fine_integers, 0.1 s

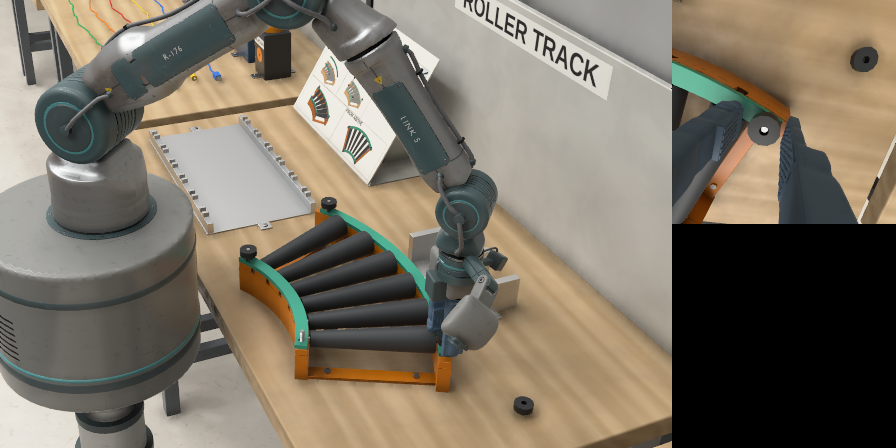R 335 -498 936, 0 0 -100, -40 -92 0, 41. Base. Camera -534 -1235 1838, 56 65 -52, 77 -64 3
33546,-49822,93628,-30740,6463,-24,4056,0,0,0

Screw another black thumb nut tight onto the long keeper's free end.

34510,-49975,93669,-31364,-1439,-5,4056,-3,-6,-1
